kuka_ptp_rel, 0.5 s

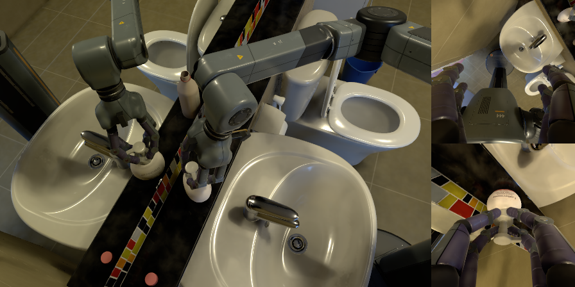R joints 2 71 7 100 -112 82 97, 603 -479 132, 34 -2 -94, -1 100 -3, 9, tips 21 -12 176, 22 16 178, -22 19 177, -22 -17 178. L joints 161 22 -102 105 156 -93 166, 366 -51 523, 0 0 -100, 0 -100 0, 151, tips 22 88 176, 22 -88 176, -22 -88 176, -22 88 176. Torso joints 812. Camera 647 -156 856, -14 -46 -88, -93 37 -4

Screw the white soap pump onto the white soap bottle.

R: PTP_REL {A1 4.44, A2 -1.10, A3 -4.94, A4 -2.63, A5 -0.69, A6 0.65, A7 -1.05}
R: GRIP(0.0)
R: SET_thumb({thumb_x 4.2, thumb_y 2.4, thumb_z 0.7})
R: SET_ring({ring_x 0.0, ring_y -0.3, ring_z -0.7})
L: PTP_REL {A1 0.07, A2 0.15, A3 0.00, A4 0.27, A5 0.00, A6 0.13, A7 0.05}
